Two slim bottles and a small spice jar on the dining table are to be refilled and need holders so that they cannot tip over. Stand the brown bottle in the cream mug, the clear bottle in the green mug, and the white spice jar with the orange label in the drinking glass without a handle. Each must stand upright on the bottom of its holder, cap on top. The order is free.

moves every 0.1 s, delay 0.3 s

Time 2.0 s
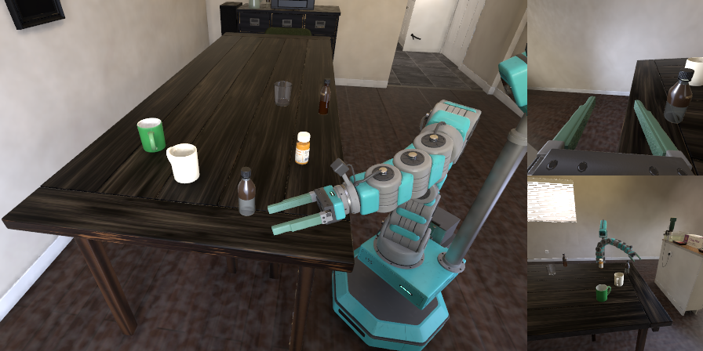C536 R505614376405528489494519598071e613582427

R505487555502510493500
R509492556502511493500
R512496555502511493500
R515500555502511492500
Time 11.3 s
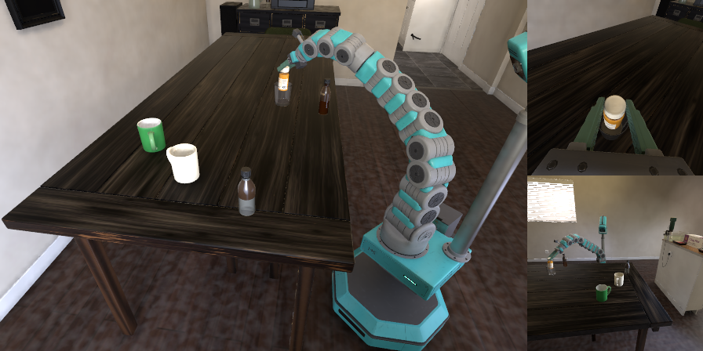C536 R521606591458560568585501553038e596583508

R500511498
R500506499
R501502499
hold
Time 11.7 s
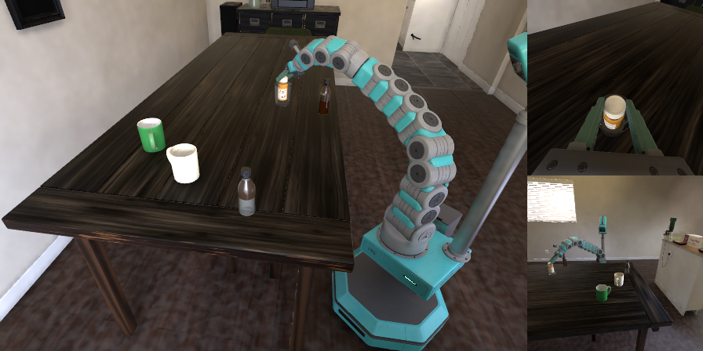C536 R521615591459563566585500553038e597588511

R500500499
hold
R500500499500500499511
hold
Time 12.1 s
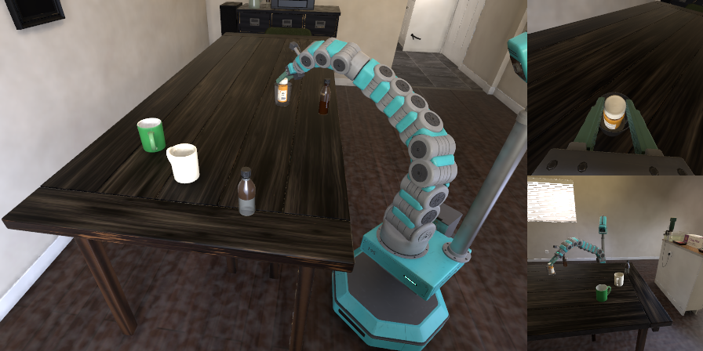C536 R521615591459563566585501553038e598588511

hold
hold
hold
hold
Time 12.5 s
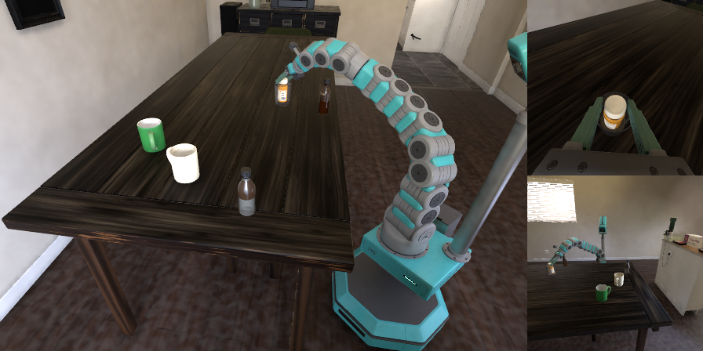C536 R521616591459563566585500553049e597588511

R503492494
R507484488500500500507
R515474481501502501500
R522469474501503501500
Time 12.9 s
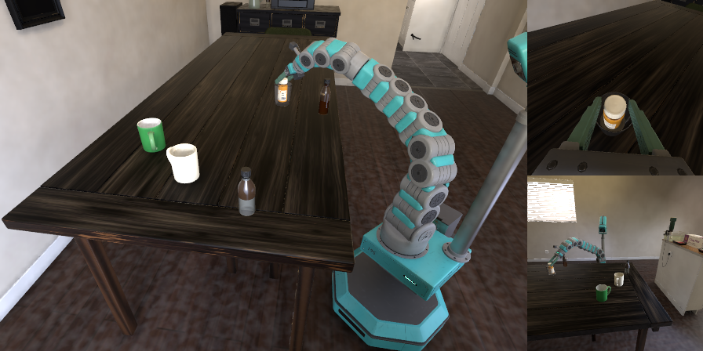C536 R521615591459563566585500553049e598588511

R532471471501506500500
R538475471502509501500
R542481471502510501500
R543485470502510501500e532490487
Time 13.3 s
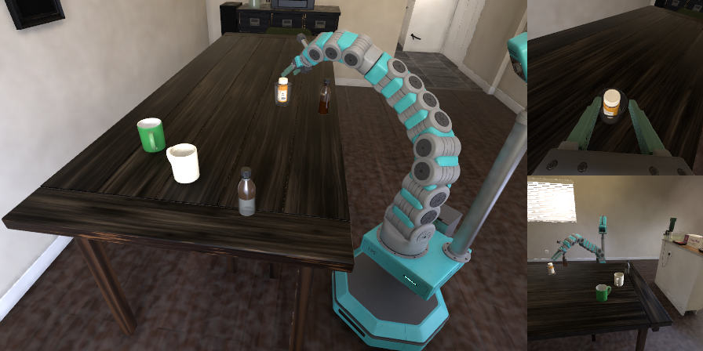C536 R531603581462561570588500548056e609581507

R544491470502511501500e531495488
R543495470502511501500
R541498472501511500500e526492480
R534502476501510500500e521488474
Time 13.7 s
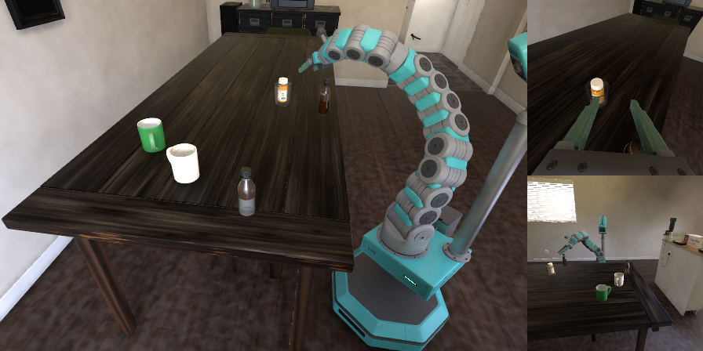C536 R550596568472556578594500534056e625577501

R523503483500507500500e515489477
R515503489499504500500e509494487
R507502494
hold
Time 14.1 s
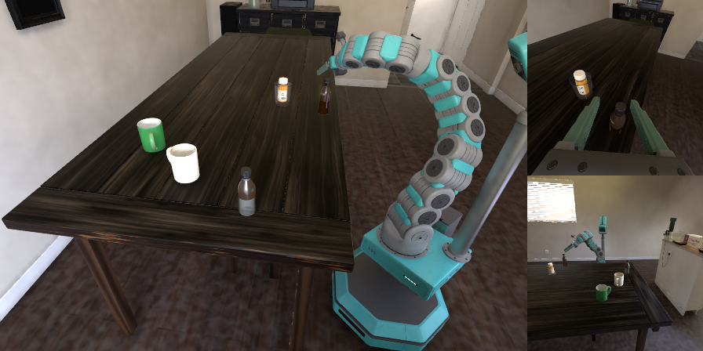C536 R565596558482552583598501521056e635574491

hold
hold
hold
hold
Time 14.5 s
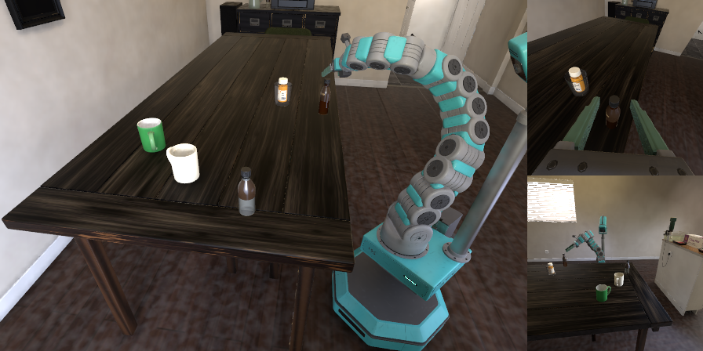C536 R567597557483553583598501519056e636574490

R498500500
hold
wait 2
R499506505
R497514511
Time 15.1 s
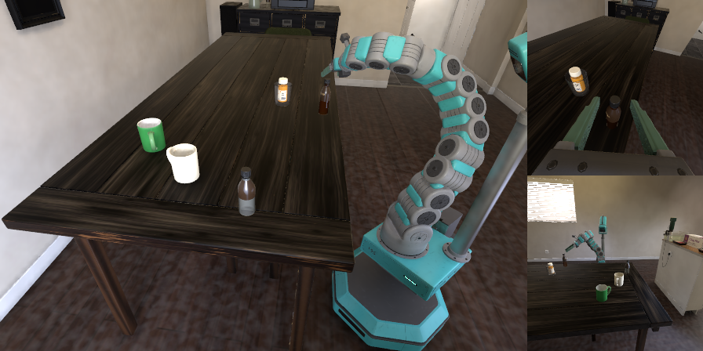C536 R567597557483553583598501519056e636574490

R496519516
R496520517500500499482
R497517513
R498510508
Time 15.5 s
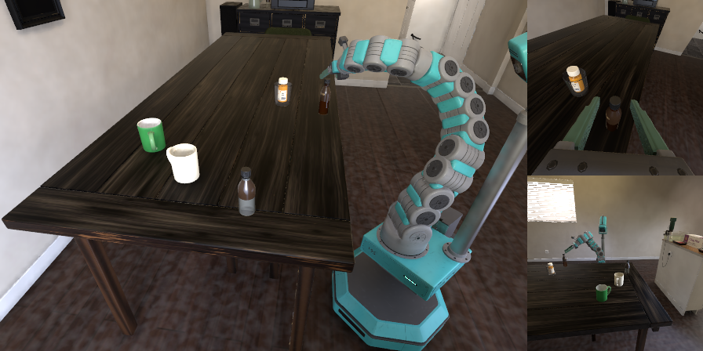C536 R566602561484553583598500519056e635577493

R499504503
hold
hold
R500500499500500500474
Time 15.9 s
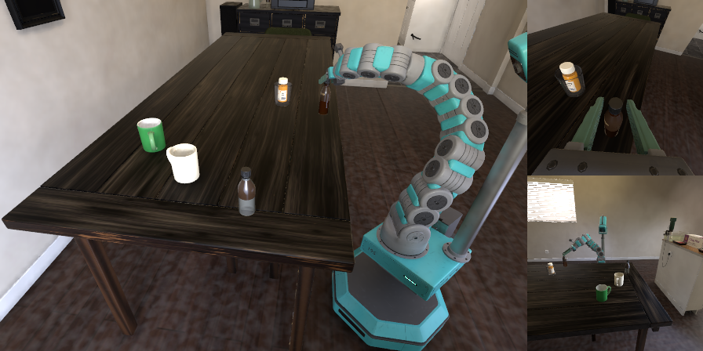C536 R565607566484554583598500519038e634579495

hold
hold
hold
hold
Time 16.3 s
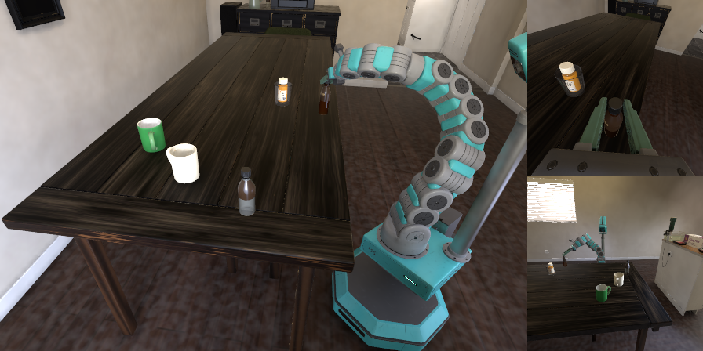C536 R565607566484554583598500519023e635579495

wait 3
R499492500
R499482499
R497469497501500500500
R494460494502499500500
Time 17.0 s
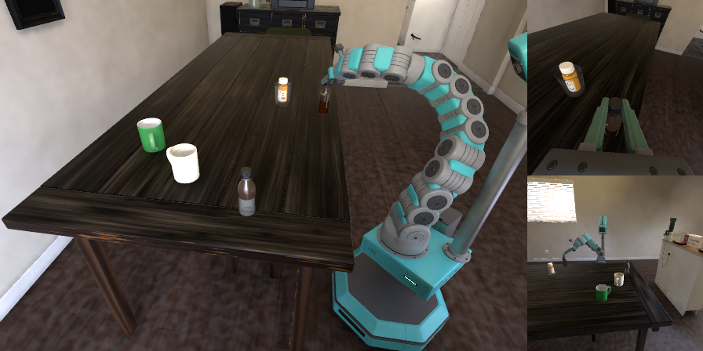C536 R565606566484554583598500519023e634579495

R482464482502496501500
R470474469502493501500e489487487
R464482463502491501500
R462488462501490501500
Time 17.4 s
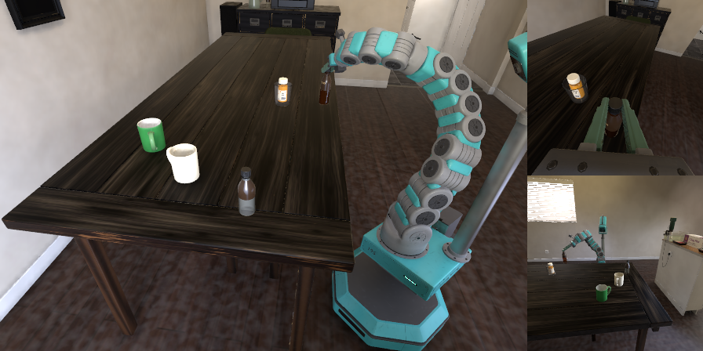C536 R561592562481554582598500522023e631571491

R461490461501490501500
R461490461501490501500
R461491460501490501500
R461492460502490501500
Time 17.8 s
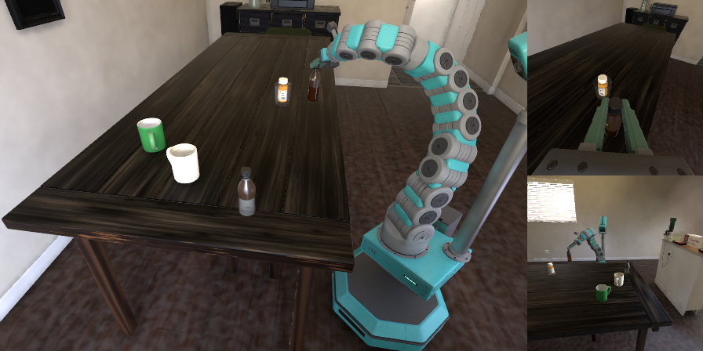C536 R545586546469552580594501535023e624566484

R461493460502489501500e483497487
R461493460501489502500
R461494461501490502500
R461495461501490501500
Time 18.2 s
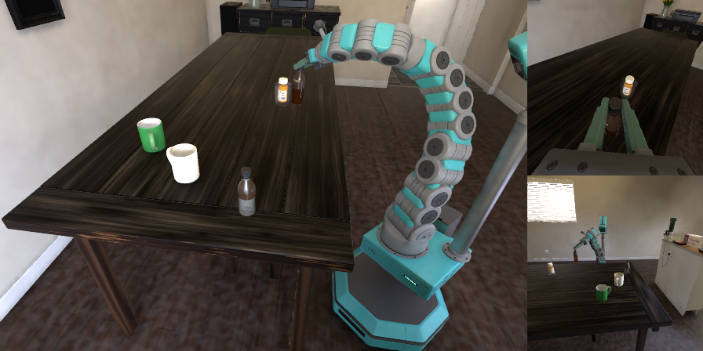C536 R528582528457550575587501549023e617564477

R460496460501489501500
R461495460502489502500
R462497460502490502500
R461498460501490501500
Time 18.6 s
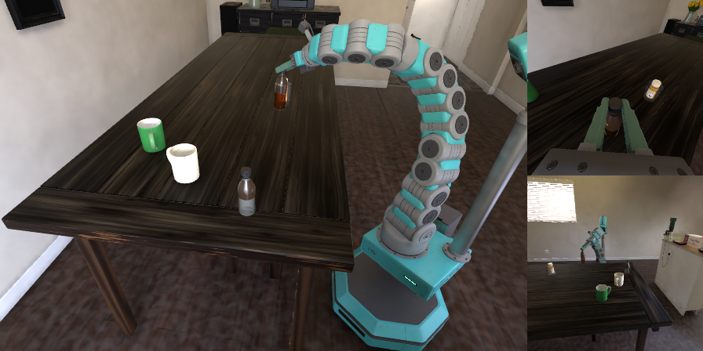C536 R511580511445549568579502562023e608562469

R460498460501489501500
R461497461502489502500
R461498461502489502500
R461499461501489502500e474505486
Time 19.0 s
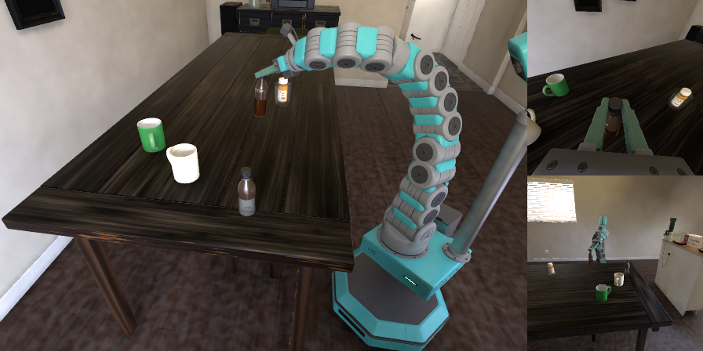C536 R494579493435547560568502573023e597562461

R461498461501489502500e474506486
R461498461502490502500e473507482
R462498461502490502500
R462497461501489502500
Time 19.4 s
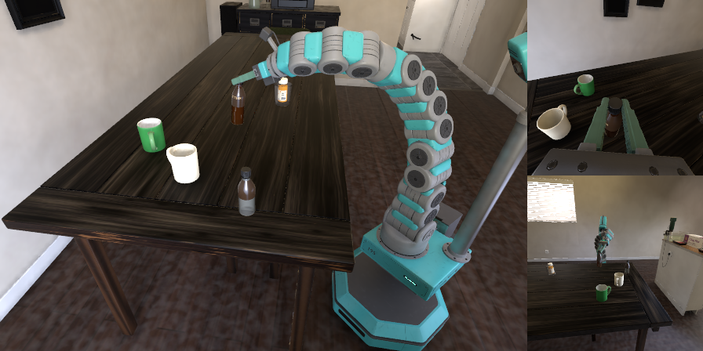C536 R477578475425545549556502583023e586564453

R461498461501489502500
R462498463502490502500
R466502466502491502500
R471503472501492502500
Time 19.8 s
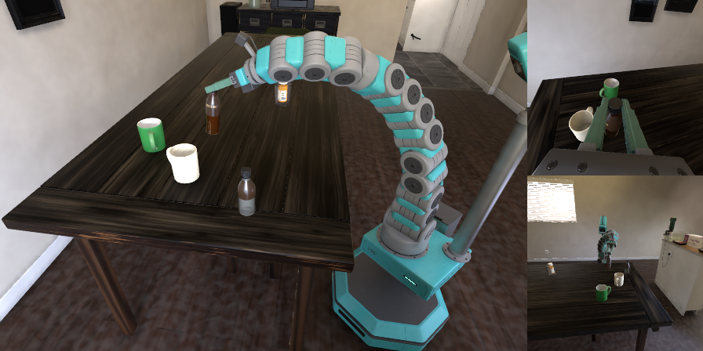C536 R459577457418543537542501591023e573568443

R478502480501494502500
R486501488501497502500
R494500495
hold
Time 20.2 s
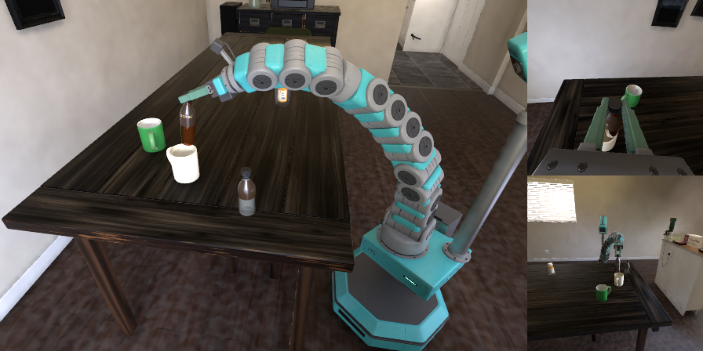C536 R446579444414542528531500595023e563573434

R501498502500499500500
hold
R501499501
hold
